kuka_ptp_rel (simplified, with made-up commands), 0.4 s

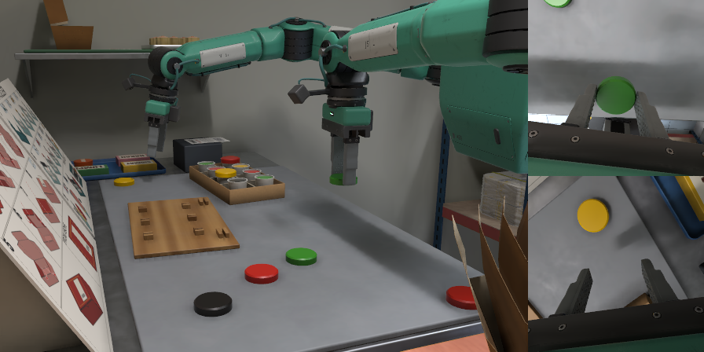R joints 100 30 -112 58 -80 73 -139, 803 -305 93, 17 -5 -98, -24 -97 0, 62. L joints 102 39 -99 121 97 -84 83, 472 128 117, 0 1 -100, 4 -100 -1, 48. Torso joints 519. Base. Camera 770 993 332, -17 -96 -23, -98 18 0

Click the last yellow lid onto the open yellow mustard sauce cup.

R: PTP_REL {A1 -5.23, A2 -9.76, A3 1.54, A4 -20.11, A5 0.64, A6 -2.86, A7 -9.02}
L: PTP_REL {A1 -0.76, A2 -14.11, A3 0.63, A4 -11.93, A5 1.15, A6 0.62, A7 2.08}
L: GRIP(37.8)
